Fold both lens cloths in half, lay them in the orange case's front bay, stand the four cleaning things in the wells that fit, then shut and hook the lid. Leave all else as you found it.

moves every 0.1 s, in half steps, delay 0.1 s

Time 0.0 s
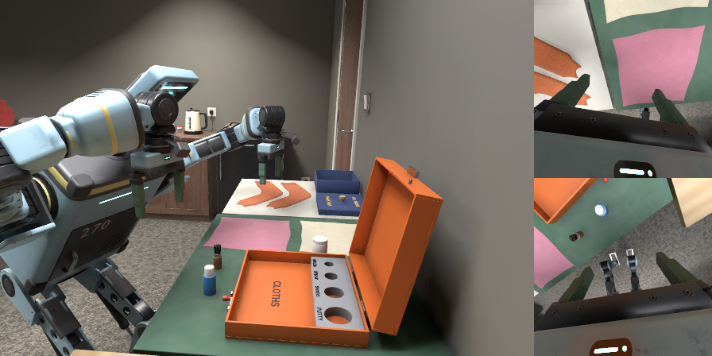C515 R443573435499600500456499410110e396536377 L504584546500600499455499411110e467557608

hold
R500496500e506508498 L500496500
R498484500e518518498 L498484500e506504496
R498470500e524516501 L498470500e512502494
R500458500e524506503 L500458500e510490492
R500448500e520494506 L500448500e508478490
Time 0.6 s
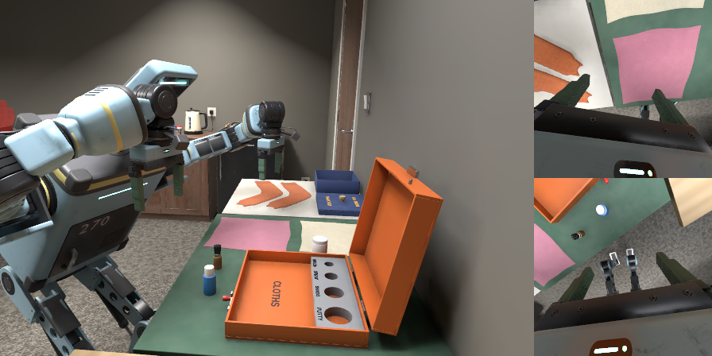C515 R443567435499600500456499410110e399539377 L504579546500600499455499411110e469557607

R500452500e516488508 L500452500e506474492
R500456500e512484508 L500454500500500498500e502468496
R500458500e510482508 L500458500e498462498
R500464500e506478506 L500462500500500500500e498462498
R500462500498500498500e502470506 L500460500e498460498
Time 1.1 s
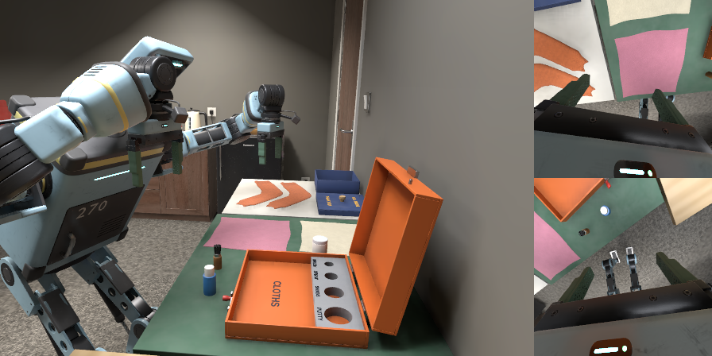C515 R443554436499600500456500410110e403535379 L504566546501600499455500411110e470549606

R500462500e498466504 L500462500e498462498
R500464500500500500500e496466504 L500466500e498466500
R500466500e496466502 L500468500e498466500
R500464500e496462502 L502464500e498462498
R502462500e494460502 L502462500e498458498
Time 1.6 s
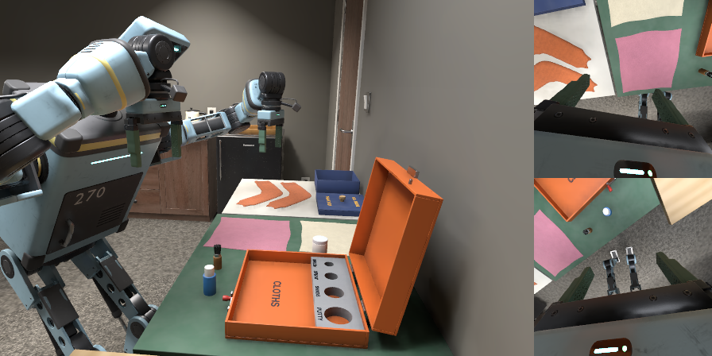C515 R443544435500600499456499410110e403526380 L504556546501600499455499411110e469539605

R502470500e494464500 L500470500e496462500
R502486500e496478500 L500484500500500502500e498476500
R500498498500500502500 L500498500e500488498
R500502498
hold
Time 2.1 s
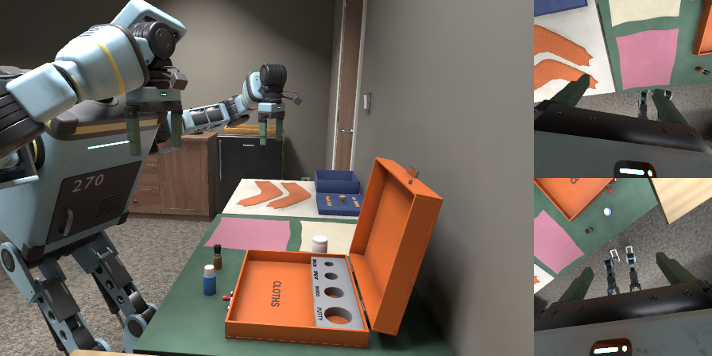C515 R443540435499600499456499410110e402519380 L504552546499600499455499411110e468531605

L500496500
hold
B502499503
B510497513
B521494529
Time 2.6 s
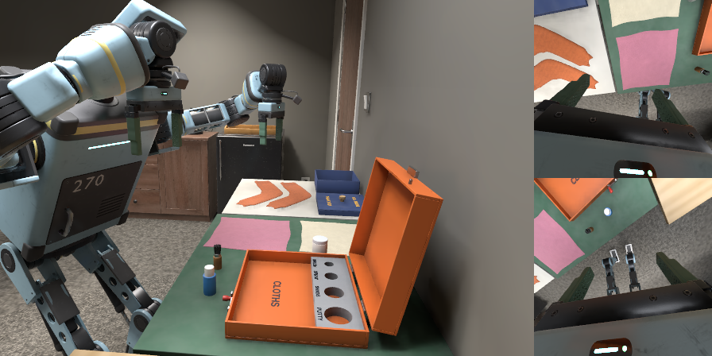C515 R444539436499600499457499410110e402519380 L504551547500600499456499410110e468531605

B533491544
B543488556
B549487565
B552486570
B552486569
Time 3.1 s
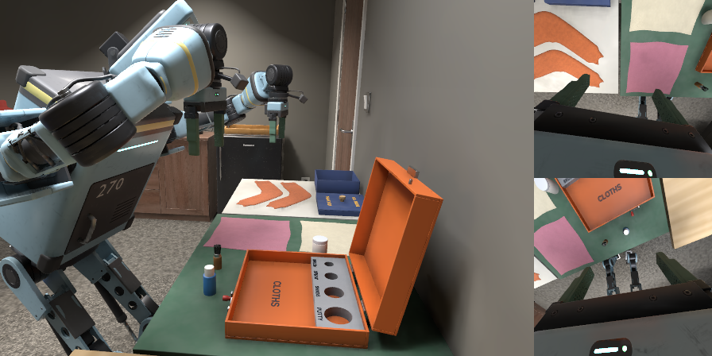C515 R473540439499600499475499403110e438519377 L510551560500600499474499403110e464531610

B549487566
B543489559
B535491548
B525493534
B513496518
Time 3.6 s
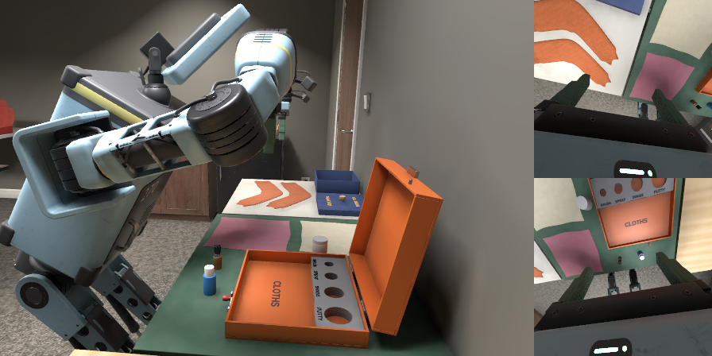C515 R504540450499600499497499400110e486519383 L514552577500600499496499400110e457531616

hold
hold
hold
hold
hold
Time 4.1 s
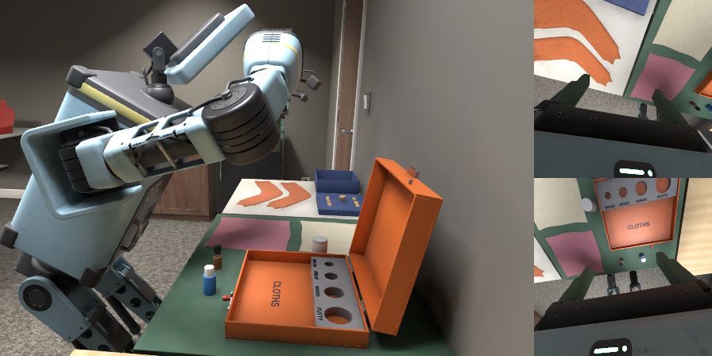C515 R505539452500600499499499400110e492519384 L513551578500600499498499400110e456531616

hold
hold
R492518516500516500500e496488500 L492514490498516498500
R487538532500530500500e490470500 L487530478498532498500
R485544538500536500500e488462504 L483536474498536498500
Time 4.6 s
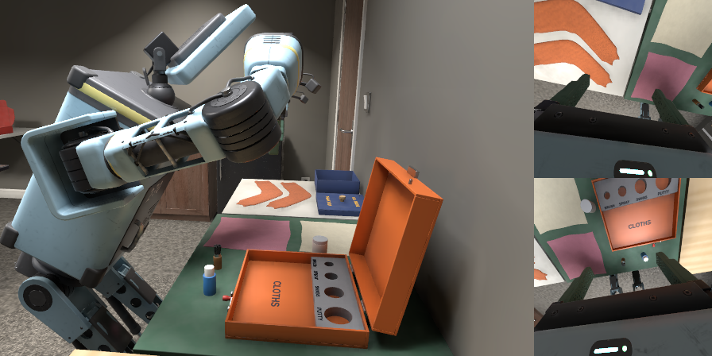C515 R505542454499600499491499400110e492518384 L513554576501600498490498401110e456531617

R483542536502538500478e488462508 L483536474498536498500
R483544536502538500500e496478512 L483536474498536498500
R485544536500536500461 L485534474498536498478
R485544536500536500500 L485534474496536498500
R485546536502536500468 L485536474496538498460
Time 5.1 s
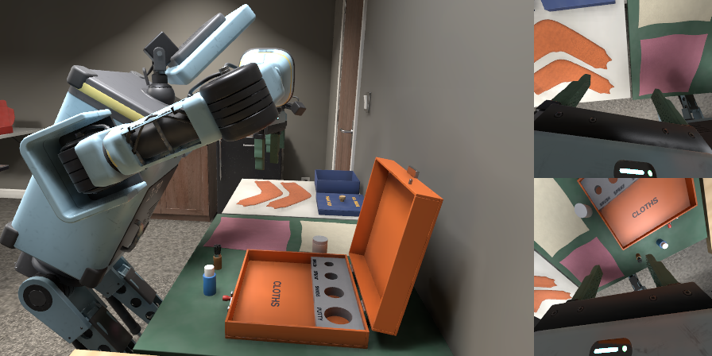C515 R501555464499600499457498410070e491511388 L508563569502600496457498410100e453535618

R485544536502538500500 L483536472498538498474
R485544536500538500500 L483534472498536498466
R485544536500536500500 L483534474496536498500
R483544536500536500500 L483536474496536498500
R483544536502536500500e507500532 L483536474498536498500
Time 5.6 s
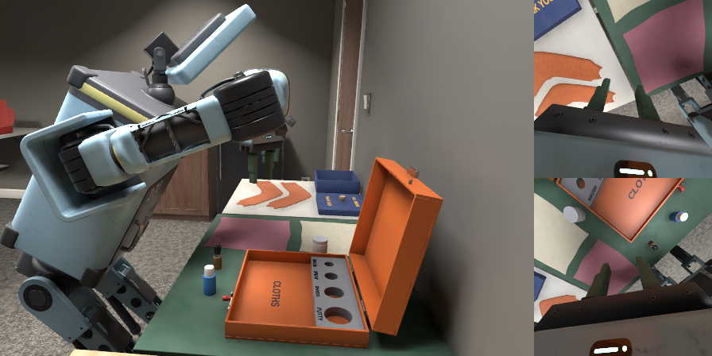C515 R496567473499600499429499430045e494513395 L504573562502600493428497430044e451538619

R485544536502536498500 L483534474498536498500
R485544536500538498500 L483534474498536498500
R483544536500538500500 L483534474496536498500
R485544536502538500500 L483536474496538498500
R485544536502536500500 L485536474498536498500e504504498
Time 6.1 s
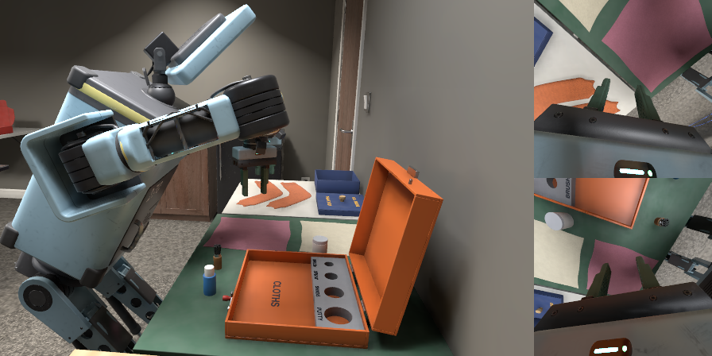C515 R492579483500600499409500459045e496514406 L499583554502599490409497459044e451541620

R485544536500536500500 L483536472498536498500
R485544536500536500500 L483534474498536498500
R485544536502538500500 L483536474498536498500
R483542536502538500500 L483534474496538498500
R483544536500536500500 L483534474496538498500
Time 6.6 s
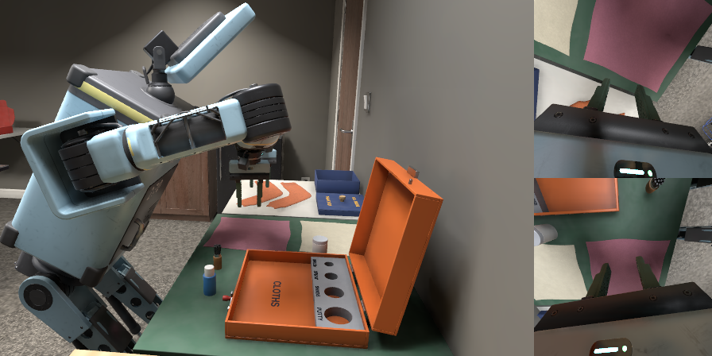C515 R488591493500600500400500493045e498518417 L494592547500599488400499493044e453543619

R485542534500534500500 L485532476498534498500
R492526520500522500500 L488520484498520498500
hold
L500500500500500500500
hold
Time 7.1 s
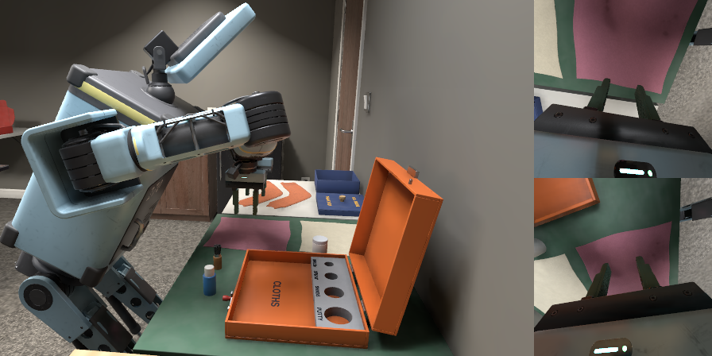C515 R485598498500600499401500513045e499521425 L491598543499599486401501513044e454546618

R502506500 L500506500
R502536502 L498536500
R502570502500498500500e506532514 L498570500
R502586502 L498586502e500522498
R502584500 L498584502
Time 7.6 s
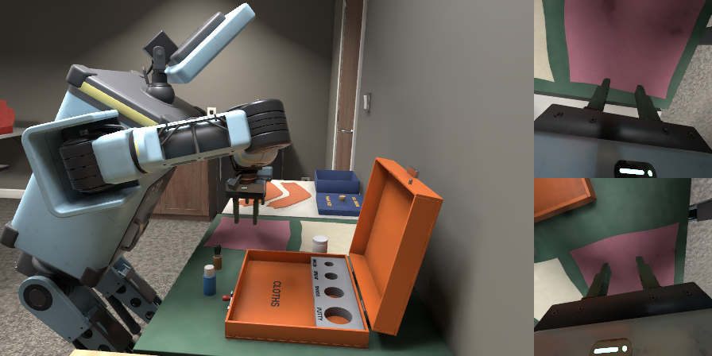C515 R486608498500600499401500512045e499525427 L491608543498599486401500513044e454549618

R500568500 L500564500
R500550500 L500548500
R500538500 L500536500
R500528500 L500528500
R500516500 L500516500
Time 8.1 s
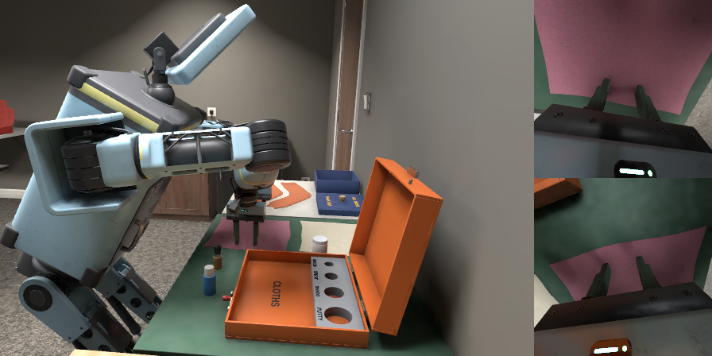C515 R486623499500600500401500512045e500535430 L491623543498599486401500513045e455554617

hold
hold
R500510500500498500490 L500510500500500500490
R500508500500498500490 L500508500500500500490
R500508500500500500490 L500508500500500500490
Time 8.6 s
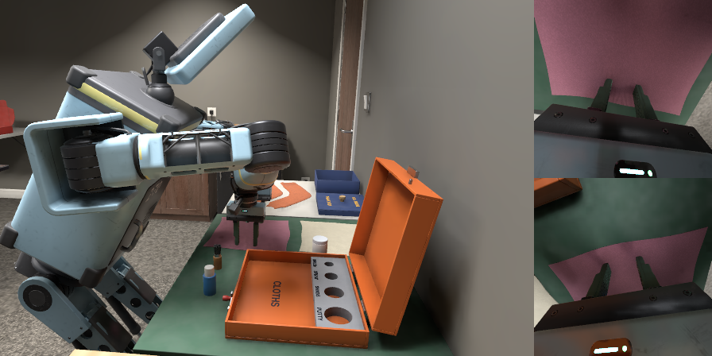C515 R486623499500600500401500511039e500536430 L491623543499599487401500513036e455554617

R502508498500502500490 L500506500498500500490
R502508498500500500490 L500506500498500500490
R502508498500500500490 L500508500500500500490
R502508498500500500490 L502508500500500500490
R500508498500500500491 L502506502500500500491
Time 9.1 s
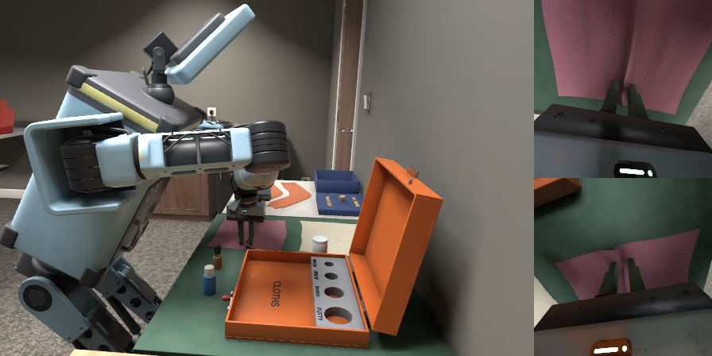C515 R486623499500600500401500512017e501536430 L491623543499599486401501513011e455554617

R500508498498500500491 L502506502500500500495
hold
R500508498500500500500
R500508498500500500495
hold
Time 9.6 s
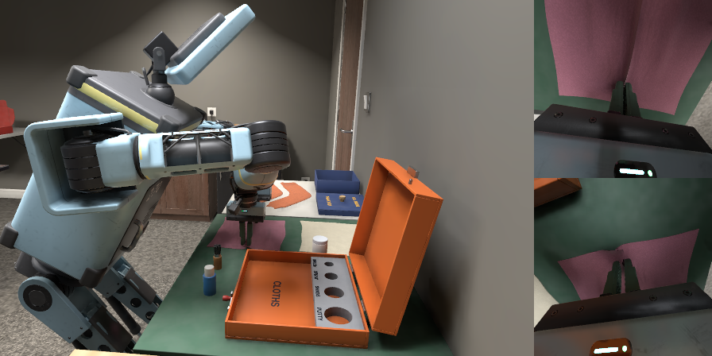C515 R486623499500600500401500511002e500536430 L491623543499599486401501513003e455554617

hold
hold
R502480498 L502480500
R506450500 L504450500
R516420498e496448484 L516420498500498500495
R528406497500498500500 L526406497500496500500
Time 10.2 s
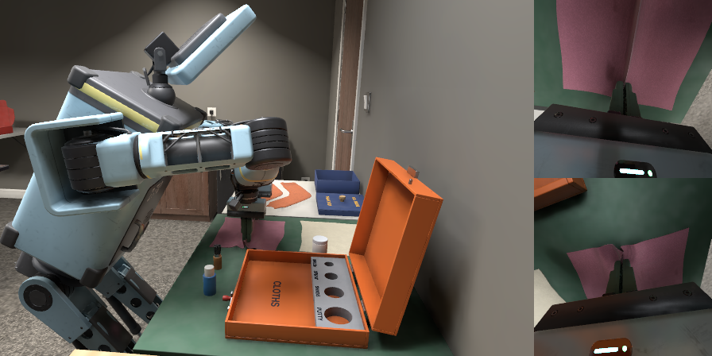C515 R487619499500600500401500512002e500533429 L491618543499599486401500513002e455553617

R536400497 L534400497
R538402495500498500500 L536402497500498502500e526464489
R540402495 L536402497500496502500e528462487
R540402495498498500500 L536402497e528464485
R538402497498496500500 L536402499500498500500
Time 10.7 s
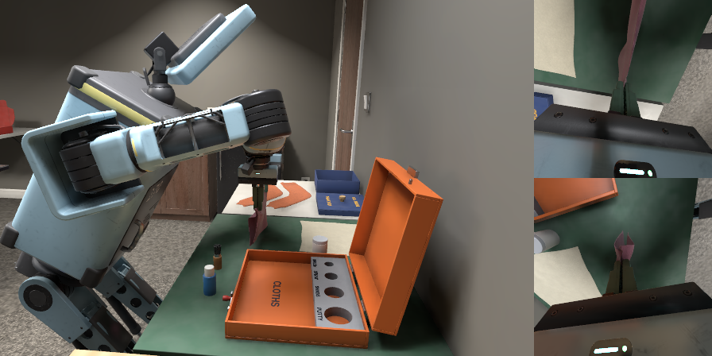C515 R496592498500600500400500510002e498519422 L500591542499599486401500510002e461543615

R536410497 L534410499500498500500
R522444497 L522444499500498500500
R508480498500500500500
hold
hold
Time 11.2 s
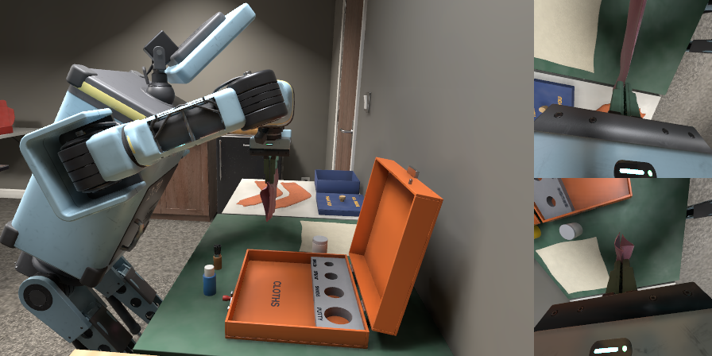C515 R503574497500600500400500508002e496512420 L507573541499599486400500509002e466537611

R502502492 L502500494
R511502454 L511500456
R520502414 L520500416e569490446
R524502395 L524502395e578486434
R523500390 L524500393
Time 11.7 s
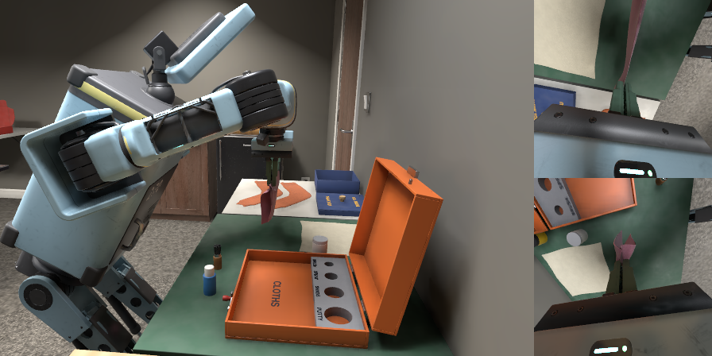C515 R505574488501600500400501508002e496512411 L509573533499599486400500509002e474537606

R522498396e480500406 L524500397
R522500396e474502407 L524500399
R524500395e470506411 L524500397
R524502395498500500500 L524500395
R524500395 L524500395
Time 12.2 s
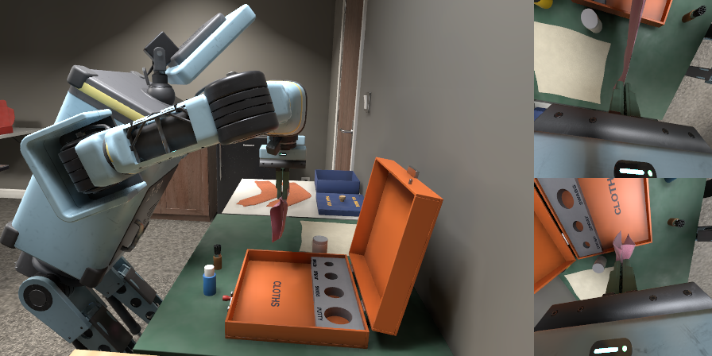C515 R511574463500600501400500508002e490514385 L514573507498599486400500509002e492534583

R522500394 L524500397e536490405
R522500394 L524502397e528486405
R524500395 L524500397
R524500395 L526500397
R524504397 L526504399
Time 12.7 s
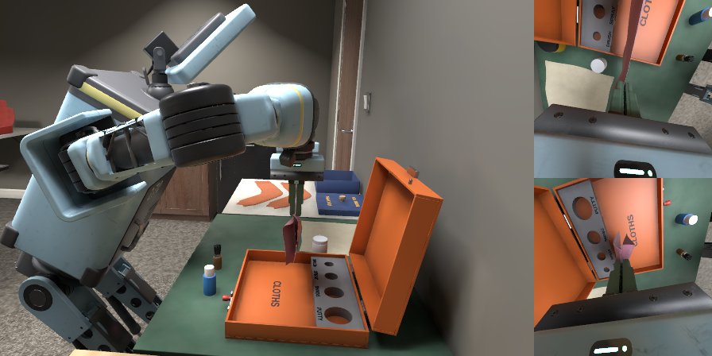C515 R518574431500600500400500508002e479519364 L521573475498599486400499509002e502532556

R522518406e459516455 L522518408
R518536418 L520536422
R511554450 L513556452
R502570480 L506572482e500532488
R490574498 L492576500
